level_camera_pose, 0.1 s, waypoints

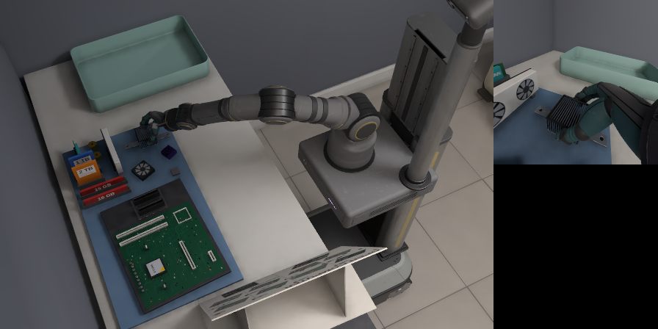R -335 1350 1088, -53 82 -20, -36 0 93, 55, tips 13 4 105, 20 71 106, 5 71 105. Base. Camera 1398, -2 81 58, 100 2 0
R416838522447582480464500593055t500500500i500500500m500500500 B500500500

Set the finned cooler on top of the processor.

R416838522447582480464500593040t500515500i500495500m500494499
